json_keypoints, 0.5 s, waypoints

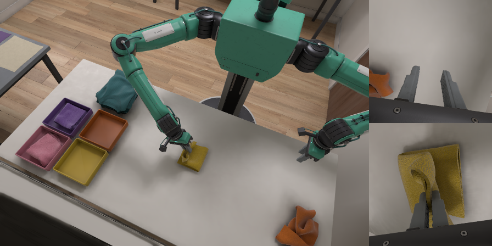R 565 -100 57, 0 52 -85, -1 -85 -52, 6. L 445 363 193, 9 -10 -99, -99 8 -9, 34. Base. Camera 977 18 1049, -47 -17 -86, -40 91 4
{"right": {"points": [564.8, -162.4, 159.4, 565.4, -88.4, 64.1, 565.3, -110.7, 50.4]}, "left": {"points": [434.6, 374.5, 311.7, 418.3, 364.9, 190.2, 471.4, 360.6, 195.2]}, "base": [0.0, 0.0, 0.000]}

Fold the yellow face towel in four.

{"right": {"points": [564.6, -175.8, 139.0, 565.3, -97.1, 47.5, 565.2, -117.3, 33.5]}, "left": {"points": [435.1, 374.5, 312.1, 418.8, 364.9, 190.6, 472.0, 360.6, 195.6]}, "base": [-0.1, 0.1, 0.000]}
